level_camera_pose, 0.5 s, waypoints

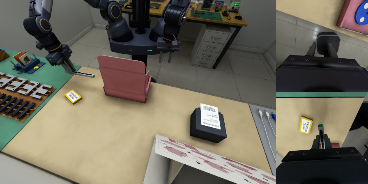R -341 430 505, 23 97 -4, 21 -1 98, 16. L 160 412 583, 0 100 0, -100 0 7, 40. Base. Camera 554, 2 76 64, 100 -2 0
R415608376523597496521499598016 L540603396500600500400500507040 B500500500

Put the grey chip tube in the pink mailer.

R415608376523597496521499598013 B460539456
